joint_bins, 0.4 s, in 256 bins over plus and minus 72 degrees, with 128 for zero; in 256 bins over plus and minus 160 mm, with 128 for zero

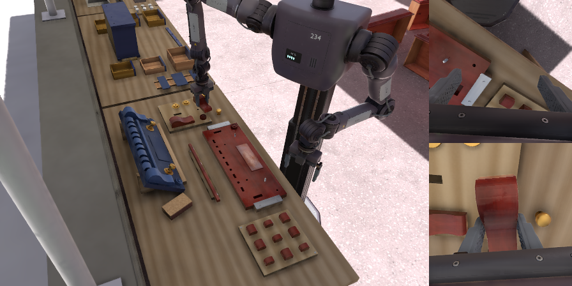R joints -36 106 -57 109 4 -6 28, 97 -506 87, 0 0 -100, -94 34 0, 43. L joints -30 11 -18 129 -2 -97 23, 273 141 155, 0 0 -100, 0 100 0, 110. Torso joints 947. Base. Camera 1194 425 1137, -58 -45 -68, -62 79 1

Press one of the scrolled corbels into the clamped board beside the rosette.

126 117 152 142 105 105 59 78 128 128 128 128 128 128 128 255 128 128 128 128
